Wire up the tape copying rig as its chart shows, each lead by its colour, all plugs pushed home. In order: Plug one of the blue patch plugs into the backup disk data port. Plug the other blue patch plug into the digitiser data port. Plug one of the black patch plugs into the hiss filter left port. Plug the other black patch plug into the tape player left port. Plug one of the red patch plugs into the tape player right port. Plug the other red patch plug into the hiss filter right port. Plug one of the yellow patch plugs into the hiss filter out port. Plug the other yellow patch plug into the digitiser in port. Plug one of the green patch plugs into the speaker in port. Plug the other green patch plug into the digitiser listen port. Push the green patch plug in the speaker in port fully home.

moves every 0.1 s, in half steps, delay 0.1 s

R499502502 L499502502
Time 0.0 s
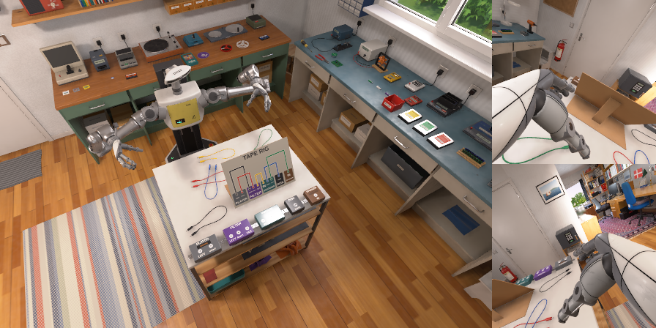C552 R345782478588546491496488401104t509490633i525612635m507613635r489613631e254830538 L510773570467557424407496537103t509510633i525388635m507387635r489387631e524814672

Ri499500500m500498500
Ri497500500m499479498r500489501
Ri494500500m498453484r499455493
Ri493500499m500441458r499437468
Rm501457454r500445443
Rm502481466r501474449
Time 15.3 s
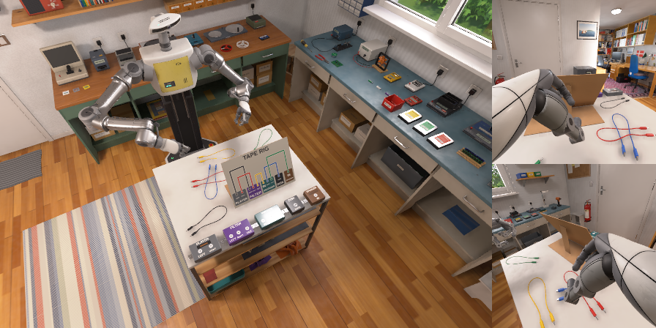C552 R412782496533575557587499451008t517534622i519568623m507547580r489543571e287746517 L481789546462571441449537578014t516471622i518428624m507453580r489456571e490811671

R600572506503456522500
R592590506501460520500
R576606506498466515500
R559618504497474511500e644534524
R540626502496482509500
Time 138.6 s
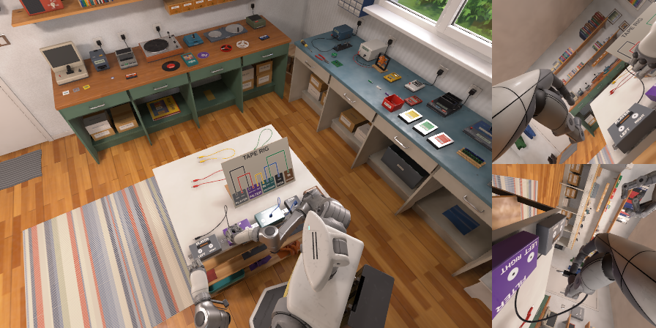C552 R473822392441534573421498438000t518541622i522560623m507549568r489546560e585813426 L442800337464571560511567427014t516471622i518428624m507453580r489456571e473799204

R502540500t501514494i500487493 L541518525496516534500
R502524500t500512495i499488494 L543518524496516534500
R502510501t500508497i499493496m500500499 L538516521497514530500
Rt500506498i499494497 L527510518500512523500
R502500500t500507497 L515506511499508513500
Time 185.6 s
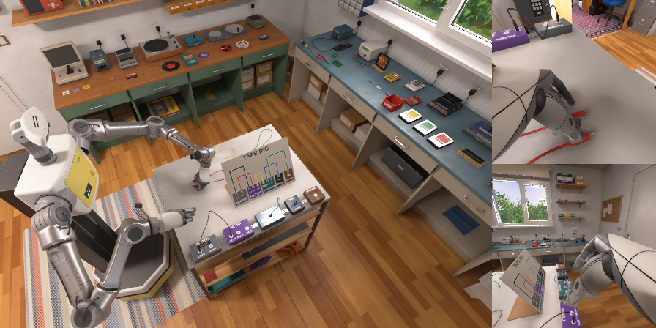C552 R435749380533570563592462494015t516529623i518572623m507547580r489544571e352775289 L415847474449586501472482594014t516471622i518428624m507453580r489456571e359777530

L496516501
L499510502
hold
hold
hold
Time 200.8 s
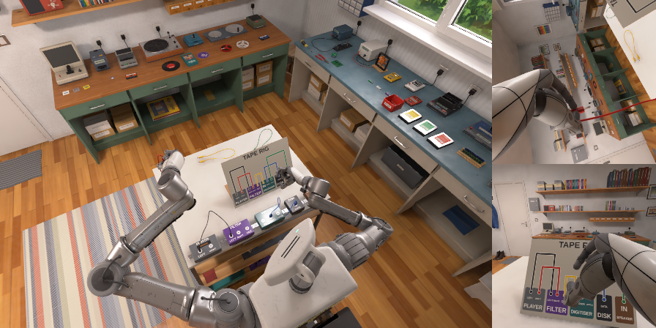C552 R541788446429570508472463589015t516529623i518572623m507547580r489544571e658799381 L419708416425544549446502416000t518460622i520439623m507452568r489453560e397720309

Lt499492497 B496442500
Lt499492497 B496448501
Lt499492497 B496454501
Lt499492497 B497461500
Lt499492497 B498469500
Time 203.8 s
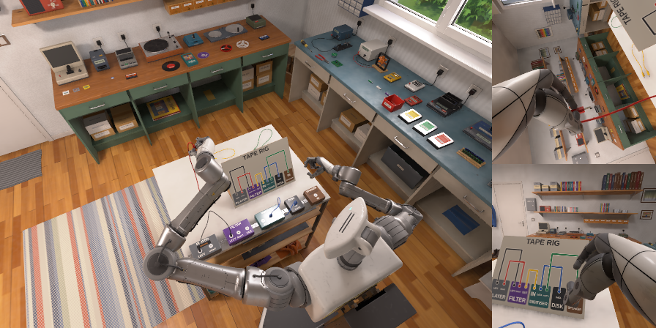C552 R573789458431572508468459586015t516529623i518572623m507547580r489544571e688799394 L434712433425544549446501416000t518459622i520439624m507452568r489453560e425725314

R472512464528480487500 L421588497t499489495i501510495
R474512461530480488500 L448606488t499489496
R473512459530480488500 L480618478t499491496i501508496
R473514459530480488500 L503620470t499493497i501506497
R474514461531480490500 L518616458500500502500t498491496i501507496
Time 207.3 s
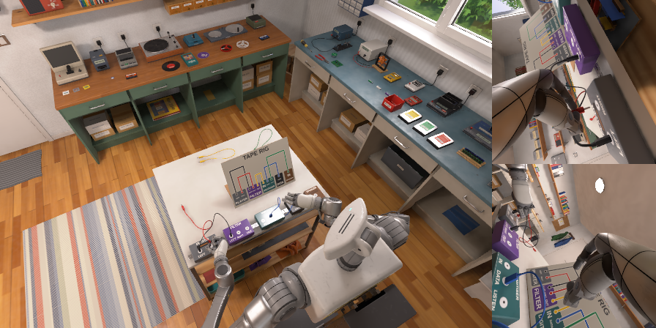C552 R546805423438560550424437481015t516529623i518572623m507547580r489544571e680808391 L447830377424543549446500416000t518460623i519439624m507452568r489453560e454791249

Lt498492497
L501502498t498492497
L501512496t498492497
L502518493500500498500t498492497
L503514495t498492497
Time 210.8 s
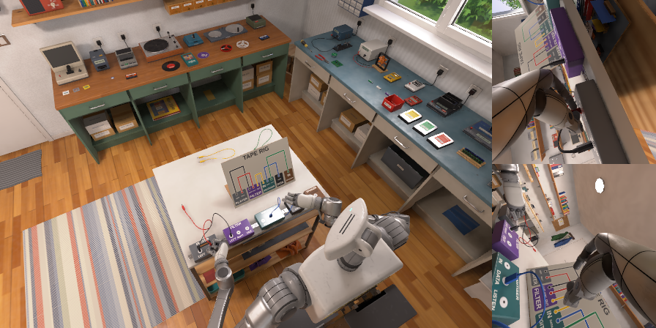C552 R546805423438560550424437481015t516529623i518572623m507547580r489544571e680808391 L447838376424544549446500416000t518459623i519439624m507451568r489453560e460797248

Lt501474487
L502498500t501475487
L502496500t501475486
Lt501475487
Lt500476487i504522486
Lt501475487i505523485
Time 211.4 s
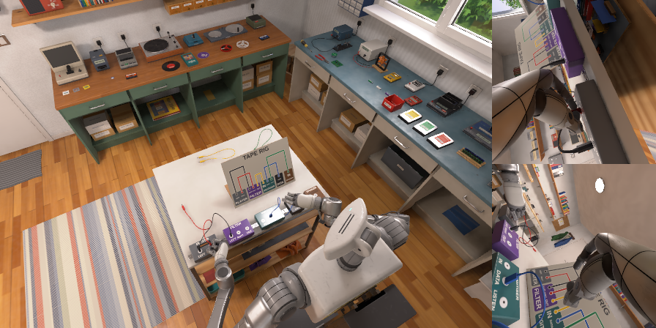C552 R546805423438560550424437481015t516529623i518572623m507547580r489544571e680808391 L447838376425544549446500416000t518459623i520439624m507451568r489453560e460797248

Lt500476487i504522486
Lt500484492i503515491
L501496498t500496498i501504498
Lt500501500i498500500
L501498498i494498500
Lt500501500i498498500
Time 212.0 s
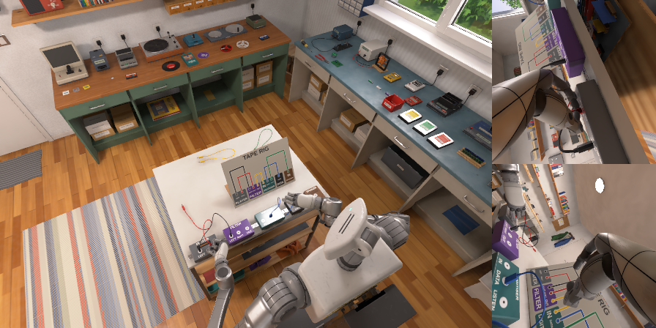C552 R546805423438560550424437481015t516529623i518572623m507547580r489544571e680808391 L447838376425544549446501416000t518460623i522439624m507451568r489453560e460797248

Lt500501500i499498500
Lt499504500i499496500
Lt499508500i499493500m500501504r500502504
Lt498510500i498491500m500502508r500503507
Lm500502508r500503507
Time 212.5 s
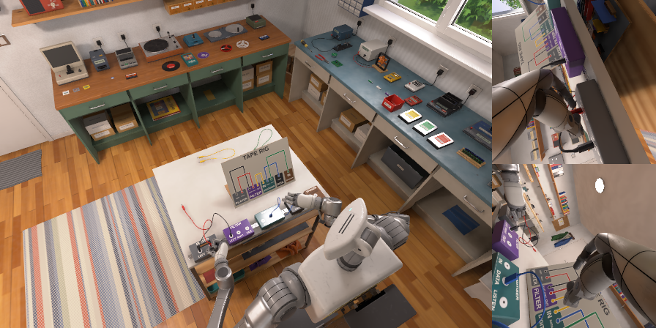C552 R546805423438560550424437481015t516529623i518572623m507547580r489544571e680808391 L447838376424544549446500416007t517466623i519433624m507452570r489454562e460796248

Lm500501507r500501506
Lm500500505r500501504
L509496496t500500499r500500503
L527486483502500500500
L540464478501496498500r500500501
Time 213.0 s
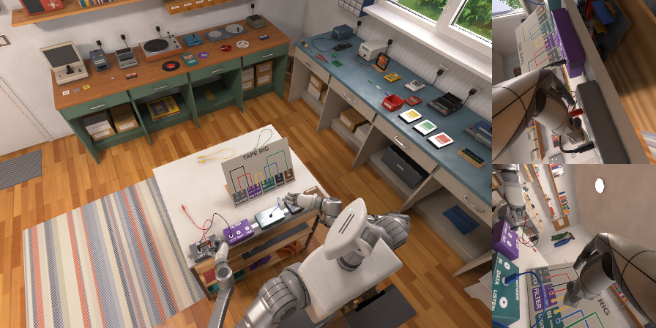C552 R546805423438560550424437481015t516529623i518572623m507547580r489544571e680808391 L449837375425544549446501416014t516471622i517427624m507453580r489456571e460796247

L532422490503488489500
L514390513503478479500e443462537
L486380536503472472500e430466567
L467388549504468468500e437480586
L459406551508462465500e455502592
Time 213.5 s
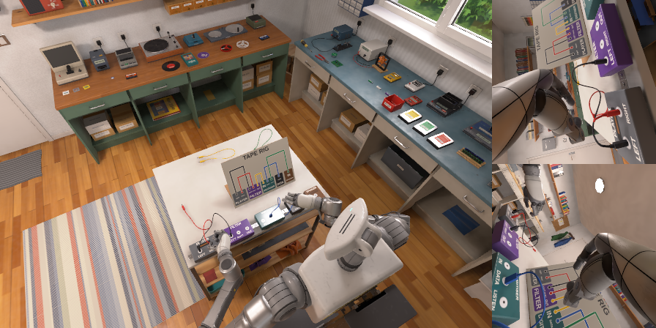C552 R546805423438560550424437481015t516529623i518572623m507547580r489544571e680808390 L450813379426557536464512407014t516471622i517427624m507453580r489457571e448789257

L464424546509458463500
L468442539512458464500
L473456533514458466500
L474472529516456465500
L476484527516456465500
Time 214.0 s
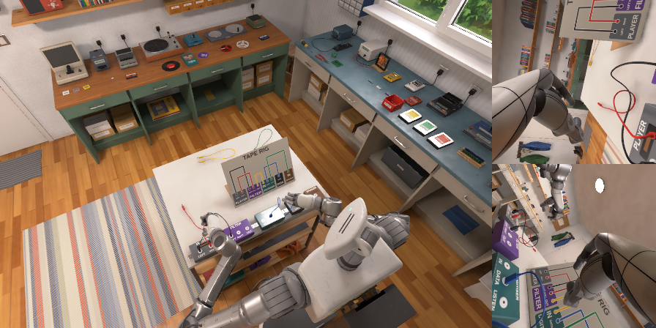C552 R546805423438560550424437481015t516529623i518572623m507547580r489544571e680808390 L442801388439577518506527404014t516471622i517427624m507453580r489457571e446796278

L476492527516456467500
L474496527519454468500
L472500528519454470500
L470504528520454472500e530534569
L470506530522454474500e531530566
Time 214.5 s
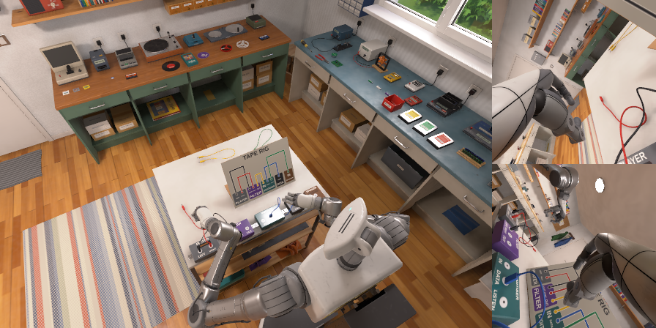C552 R546805423438560550424437481015t516529623i518572623m507547580r489544571e680808390 L436801395456589511546533418014t516471622i517427624m507453580r489457571e452806292

L468506531522454474500
L467508533523454476500
L467510533523452476500
L467512533525452477500
L465512533526452479500
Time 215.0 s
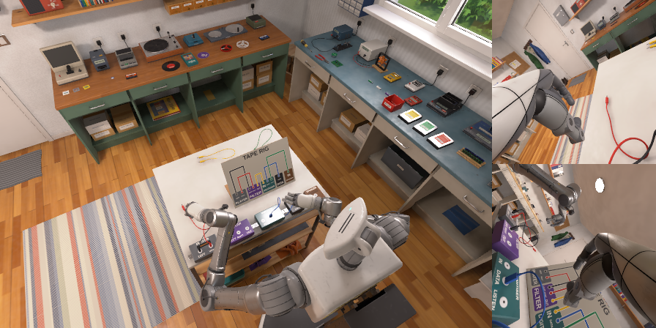C552 R546805423438560550424437481015t516529623i518572623m507547580r489544571e680808390 L427804404475595516584530455014t516471622i517427624m507453580r489457571e462813312

L463516534526452481500
L464520536527452483500e532504560
L466526535527452483500e531502558
L465532533527452485500e533502558
L466540535527450485500e536502555
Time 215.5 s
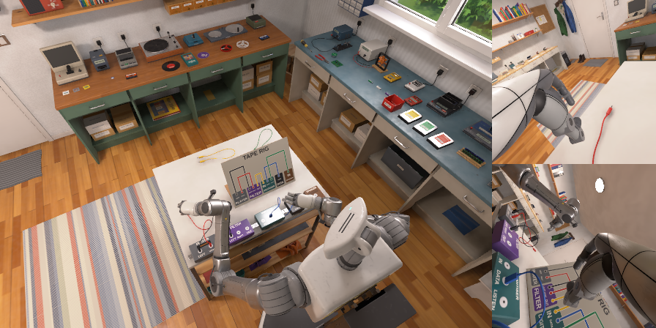C552 R546805423438560550424437481015t516529623i518572623m507547580r489544571e680808390 L419809413482594528598520496014t516471622i517427624m507453580r489457571e469815324

L466550535528450487500
L466568535528450489500
L469586533527454491500
L476598527521462493500
L482596519515470494500
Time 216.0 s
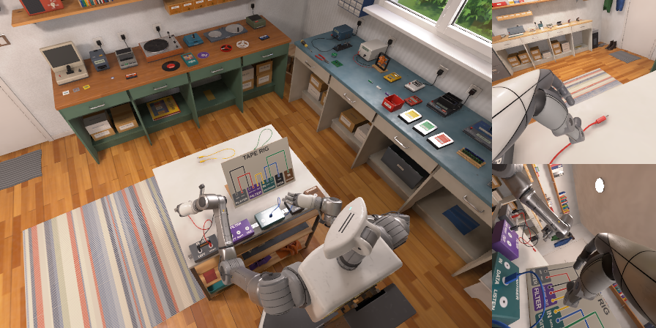C552 R546805423438560550424437481015t516529623i518572623m507547580r489544571e680808390 L410828423478588541591503542014t516471622i517427624m507453580r489457571e480815338

L488572511510480498500e511500512
L495542505506490500500
hold
L502504500
hold
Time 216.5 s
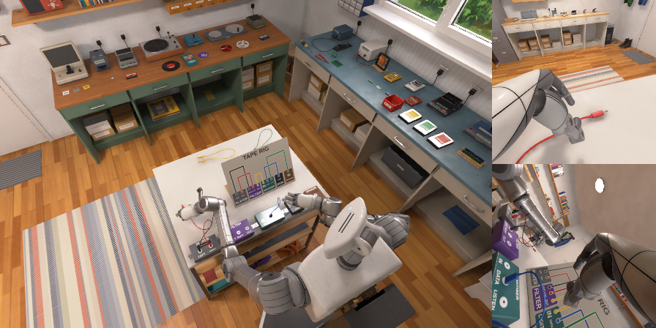C552 R546805423438560550425437481015t516529623i518572623m507547580r489544571e680808390 L408838425475587543587500550014t516471622i517427624m507453580r489457571e482816339

L500500498
hold
hold
L499498496
hold
L499498496
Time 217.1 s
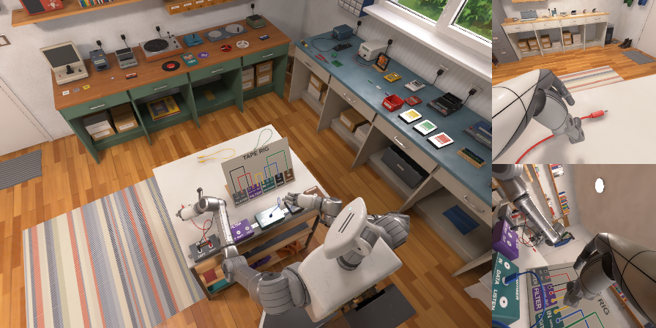C552 R546805423438560550425437481015t516529623i518572623m507547580r489544571e680808390 L408839425475587543587500550014t516471622i517427624m507453580r489457571e482816339

hold
hold
L489506515
L479514532
L471522542
L471528542
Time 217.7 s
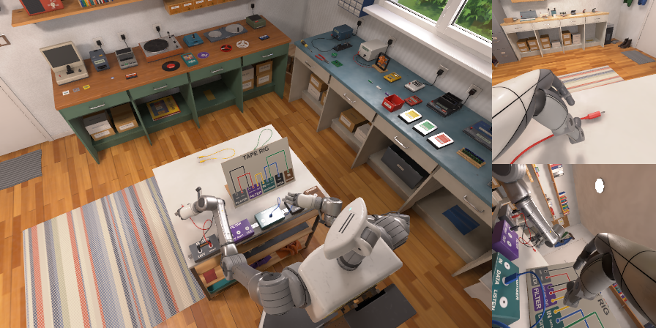C552 R546805423438560550425437481015t516529623i518572623m507547580r489544571e680808390 L405841429475587543587500550014t516471622i517427624m507453580r489457571e480812344

L479530530
L488528517
L495522505
L500518500
L501514498
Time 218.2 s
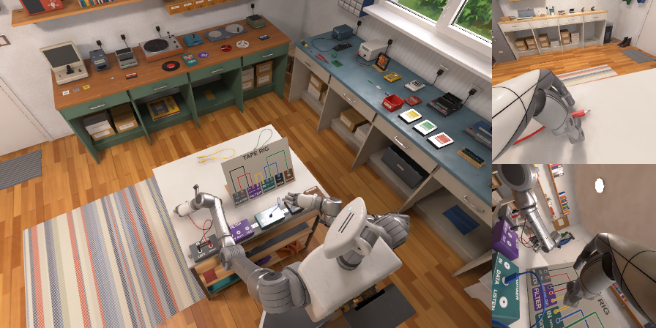C552 R546805423438560550425437481015t516529623i518572623m507547580r489544571e680808390 L401848436475587543586500550014t516471622i517427624m507453580r489457571e479808349

L501510498
hold
hold
Lt500499501i500502500
Lt501496500i501505500
hold
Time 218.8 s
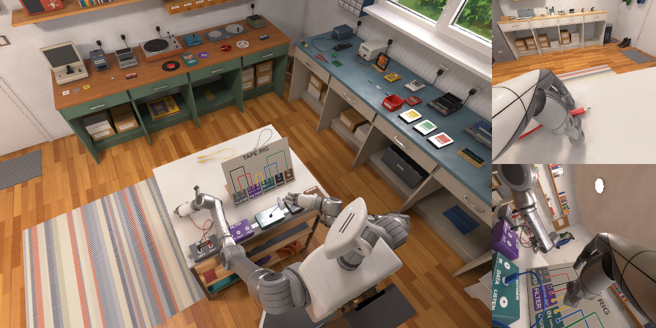C552 R546805423438560550425437481015t516529623i518572623m507547580r489544571e680808390 L401850435474586543587500550014t516471622i518427624m507453580r489457571e479808349

Lt500496500i500505500
Lt501496501i500504501
Li500504501
Lt500496501i500504501
Lt501496500i501505500
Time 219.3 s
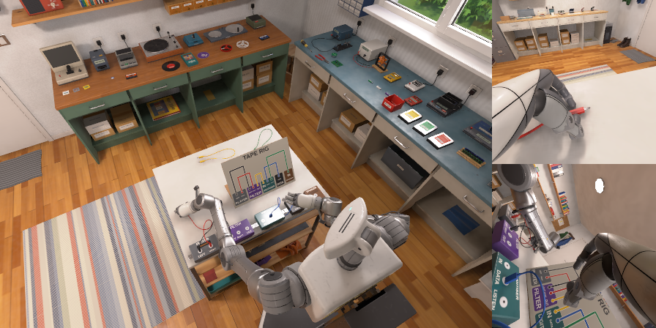C552 R546805423438560550425437481015t516529623i518572623m507547580r489544571e680808390 L401850435475586543587500550004t517464622i519435624m507453580r489457571e479808349

Lt501495500i501505500
Lt500499500i500501500
Lt500495498i500505497m500500499r500500499
Lt501490496i502510494m500500497r500500497
Lt501486495i502514493
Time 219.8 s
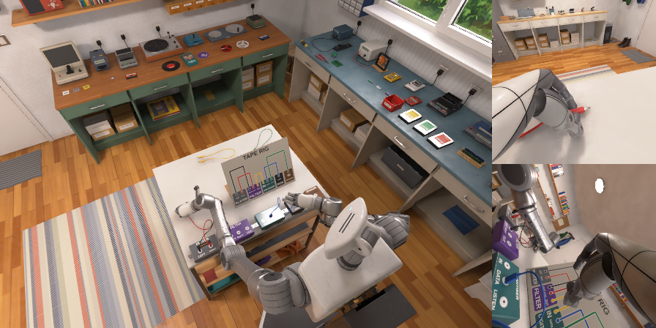C552 R546805423438560550425437481015t516529623i518572623m507547580r489544571e680808390 L401850436475586543587500550000t518462622i519439623m507453579r489457571e479808350

L500500498t501487496i502513494m500500497r500500497
L500494498t501487496i502512494m500500497r500500497
L501486498t501487496m500500497r500500497
L501478498t501489496i502510495m500500497r500500497
L501470498t500494498i501506497m500500497r500499497
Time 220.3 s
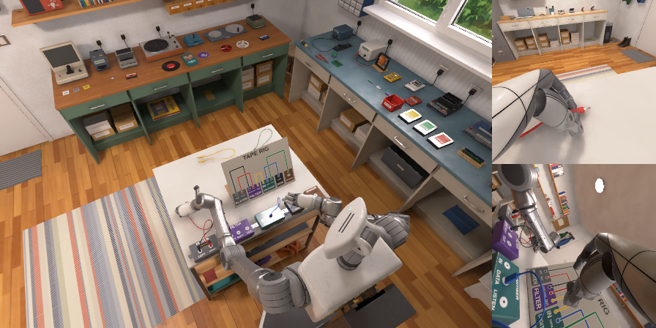C552 R546805423438560550425437481015t516529623i518572623m507547580r489544571e680808390 L401849436475587543587500550000t518461622i519439623m507453575r489456566e479808349

L500466498t500495498i501504498m500500497r500499497
L500462498t500495498m500500497r500499497
L499466496t500495498m500500497
L500476498t500495498m500499497r500499498
hold
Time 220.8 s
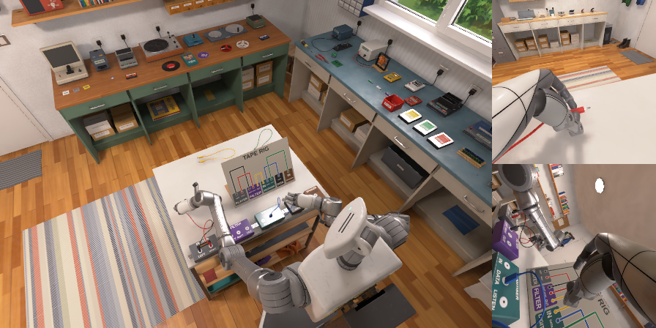C552 R546805423438560550425437481015t516529623i518572623m507547580r489544571e680808390 L401841435475586543587500550000t518461622i519438623m507453570r489455562e478807350

Lt500494498i501506497r500498499
hold
L501498498
hold
hold
L503498497
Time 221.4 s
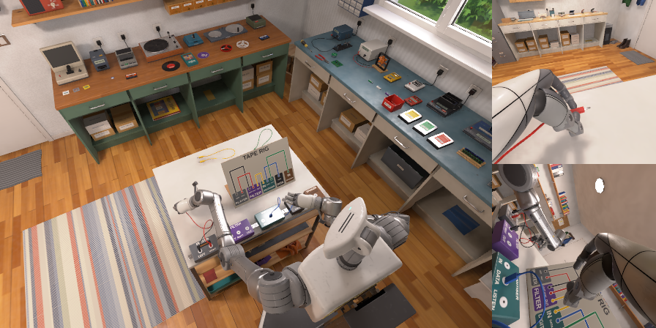C552 R546805423438560550425437481015t516529623i518572623m507547580r489544571e680808390 L401840436475587543587500550000t518461622i519439623m507452568r489453560e478807350

hold
hold
hold
L513482493496510501500
L525462485491520504500e494512475
L540440478484532508500e493520463
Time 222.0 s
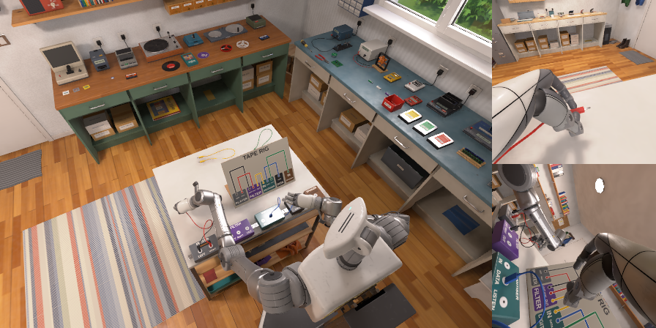C552 R546805423438560550425437481015t516529623i518572623m507547580r489544571e680808390 L403838435476587543589501546000t518461622i519439623m507452568r489453560e478809347

L551426473478540510500t500493498i501507497e490520459
L557426473474544511500t500491497i501509496e488518460
L555432474474546513500t501490496i502510495e482512461
L551444475475546515500t501489496i502511494
L551452475475546515500t501487495i502513493
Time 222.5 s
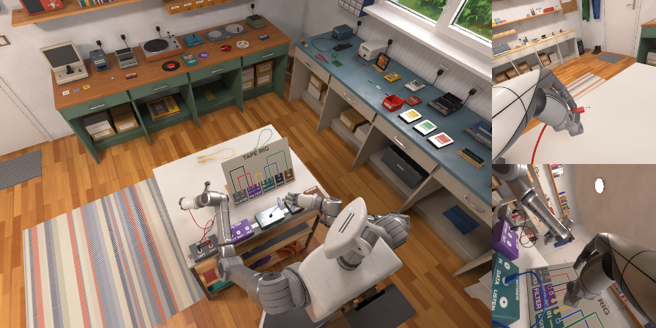C552 R546805423438560550425437481015t516529623i518572623m507547580r489544571e680808390 L415822429480592534598516514000t518461622i519439623m507452568r489453560e476813338

L550460477475544515500t501487495i502513493
L548466478475544517500t501487495
L546472478476544518500t501487495
L546476478476544518500t501487495e467494459
L544480479478544520500t501487495
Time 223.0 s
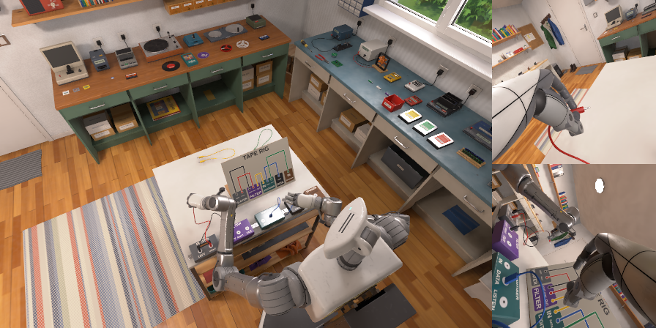C552 R546805423438560550425437481015t516529623i518572623m507547580r489544571e680808390 L429812422475595520589530467000t518460622i519439623m507452568r489453560e469815325

L544482479478544520500t501487495
L546486478479544522500t501487495
L546486478479544524500t501487495
L544490479479542524500t501487495
L542492477480542526500t501487495
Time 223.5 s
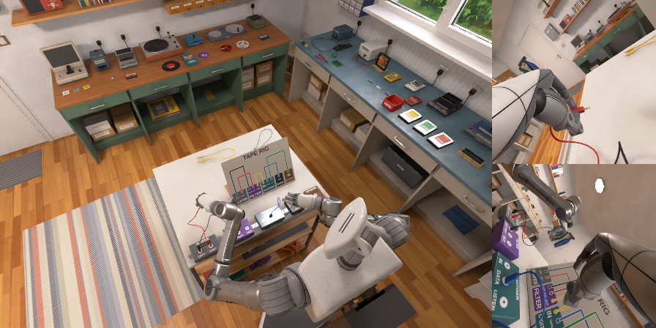C552 R546805423438560550425437481015t516529623i518572623m507547580r489544571e680808390 L440808417462592514562536430000t518460622i519439623m507452568r489453560e462812315

L542494479482542527500t501487495e463478458
L544498479482542527500t501487495
L544500477482542527500t501487495
L544502477483542529500t501487495
L544502477485540531500t501487495
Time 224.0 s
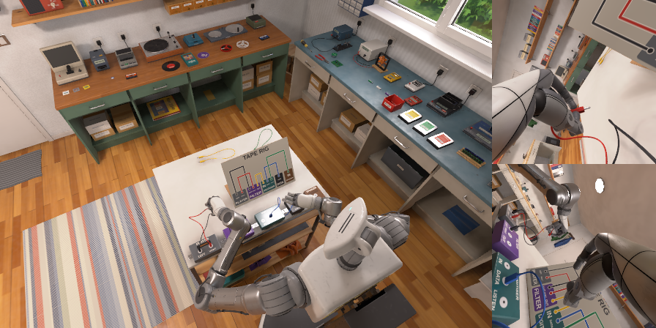C552 R546805423438560550425437481015t516529623i518572623m507547580r489544571e680808390 L450807412445582516523533409000t518460622i519439623m507452568r489453560e453807304

L545502474487540532500t501487495
L547502474487540532500t501487495
L547504474490540533500t501487495
L548504471490540533500t501487495
L552506470490540535500t501487495e475470465
